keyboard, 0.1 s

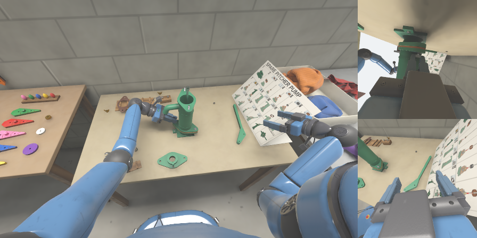R 436 516 424, -46 50 74, 85 0 53, 94. L -25 640 517, 88 47 -5, 5 0 100, 12. Base. Camera 716, 0 78 63, 100 0 0

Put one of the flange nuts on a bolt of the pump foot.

L> x3
